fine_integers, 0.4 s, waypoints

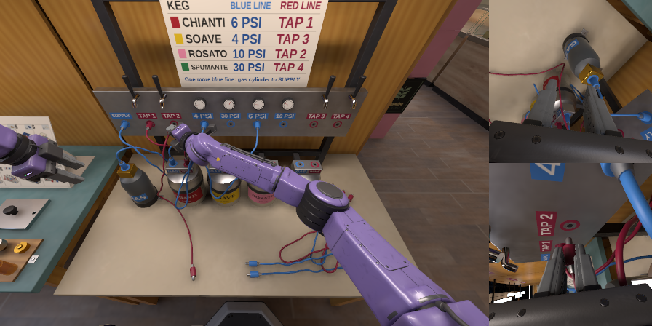R 655 261 319, 70 68 -24, 0 -34 -94, 16. L 456 477 330, 31 -14 -94, 90 37 24, 38. Base. Head 1 48. Camera 129 1 738, 67 1 -74, 1 -100 0
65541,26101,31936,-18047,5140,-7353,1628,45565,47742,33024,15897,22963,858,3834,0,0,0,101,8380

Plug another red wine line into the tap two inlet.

66149,26005,31708,-18041,5150,-7344,0,45568,47708,33037,15899,22962,857,3834,25,0,4,99,8379
